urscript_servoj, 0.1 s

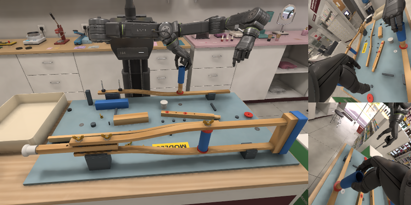R joints 105 -11 -92 84 90 -53 24, 382 264 210, 1 -2 -100, 26 97 -1, 27, tips 13 19 105, 20 59 105, 5 59 105, -8 36 47, -18 35 43. L joints 134 81 -120 75 122 -81 -50, 474 497 264, 0 0 -100, -71 70 0, 32, tips 13 -8 105, 13 -69 105, 5 -37 62, -8 -34 55, -18 -33 50. Torso joints 745. Base. Camera 1205 67 551, -83 5 -55, 7 100 -1
servoj([1.8290, -0.1837, -1.6139, 1.4726, 1.5687, -0.9184, 0.4240]) # right
rq_move(168) # right
set_thumb([0.013, 0.019, 0.105]) # right
set_index([0.020, 0.059, 0.105]) # right
set_middle([0.005, 0.059, 0.105]) # right
set_ring([-0.008, 0.036, 0.047]) # right
set_little([-0.018, 0.035, 0.043]) # right
servoj([2.3371, 1.4065, -2.0939, 1.3120, 2.1224, -1.4062, -0.8775]) # left
rq_move(153) # left
set_thumb([0.013, -0.008, 0.105]) # left
set_index([0.013, -0.069, 0.105]) # left
set_middle([0.005, -0.037, 0.062]) # left
set_ring([-0.008, -0.034, 0.055]) # left
set_little([-0.018, -0.033, 0.050]) # left
set_torso([0.745])
set_base([0.000, 0.000, 0.0000])

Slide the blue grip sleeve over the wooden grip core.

servoj([1.7357, -0.1849, -1.6384, 1.4920, 1.4566, -0.9034, 0.4583]) # right
rq_move(216) # right
set_thumb([0.015, 0.034, 0.102]) # right
set_index([0.019, 0.052, 0.104]) # right
set_middle([0.005, 0.053, 0.103]) # right
set_ring([-0.009, 0.036, 0.047]) # right
servoj([2.3364, 1.4079, -2.0945, 1.3137, 2.1219, -1.4052, -0.8777]) # left
rq_move(151) # left
set_ring([-0.008, -0.034, 0.056]) # left
set_base([0.000, 0.000, 0.0003])
